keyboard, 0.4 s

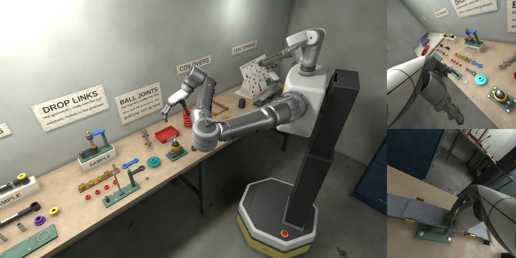R 669 904 1766, 1 100 0, 40 0 -92, 5, tips 17 36 122, 19 67 123, 7 48 69, -11 47 60. L -116 618 956, 0 100 -1, 94 0 33, 104, tips 9 10 133, 25 -112 135, 6 -113 135, -11 -113 131. Base. Camera 987, -3 60 80, 100 5 0

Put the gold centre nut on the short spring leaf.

R> d1 w1 e47 x5 thumb 1 5 -2 index 1 -4 -3
